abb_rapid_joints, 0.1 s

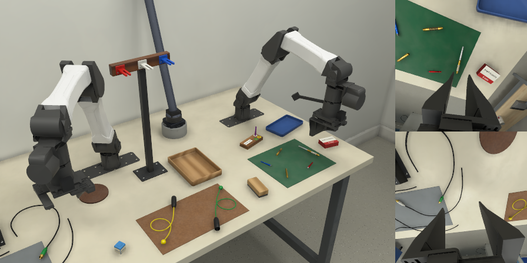R joints -39 19 80 78 89 -40, 306 -529 127, 4 -1 -100, -3 100 -1, 75. L joints -7 28 77 76 88 2, 407 339 86, -2 -3 -100, -16 99 -3, 30. Camera 1185 -688 824, -71 48 -51, 56 83 -1
T_ROB_R: MoveAbsJ [-38.7,19.2,80.2,78.2,88.8,-40.2], vmax, fine, tool0;
T_ROB_R: g_MoveTo 75.0;
T_ROB_L: MoveAbsJ [-7.4,28.4,77.1,75.6,88.3,1.7], vmax, fine, tool0;
T_ROB_L: g_MoveTo 30.3;

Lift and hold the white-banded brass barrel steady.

T_ROB_L: MoveAbsJ [-6.8,31.5,76.9,73.1,88.3,3.4], vmax, fine, tool0;
